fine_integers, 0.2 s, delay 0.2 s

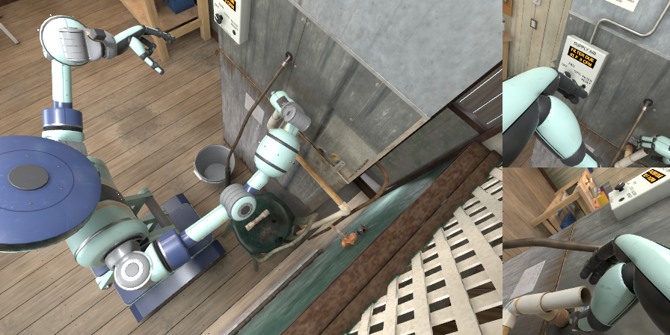R 759 -49 1125, 43 14 -89, 9 98 20, 47, tips 15 16 124, 24 78 125, 7 78 125, -10 40 66. L 462 181 1374, 57 -58 -59, -73 -68 -4, 96, tips 15 11 123, 24 -105 125, 6 -105 125, -10 -40 66. Camera 244 -409 1973, 30 26 -92, 77 -63 7
75904,-4857,112528,1806,26945,2428,4710,1452,1564,12415,2350,7759,12526,681,7788,12493,-1011,4006,6589,46220,18054,137362,23174,-10293,12088,9600,1503,1113,12311,2373,-10457,12471,590,-10533,12528,-980,-4034,6623

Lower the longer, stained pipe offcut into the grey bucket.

72331,-5420,115282,1751,26640,2202,5164,1455,1326,12399,2350,7989,12526,581,8018,12492,-1011,4014,6550,46663,15331,134190,22383,-13136,10397,9461,1510,973,12410,2369,-10250,12509,590,-10239,12528,-978,-4021,6616
